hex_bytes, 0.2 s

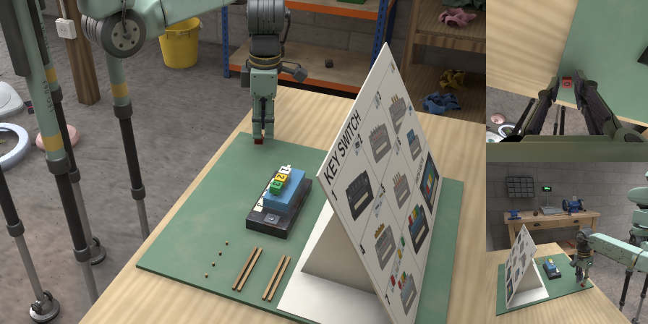R 40 593 941, 0 100 0, -8 0 -100, 27. Base. Camera 642, 0 59 81, 100 1 0

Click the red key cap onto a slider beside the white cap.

80380686F8008007E6C66800800800
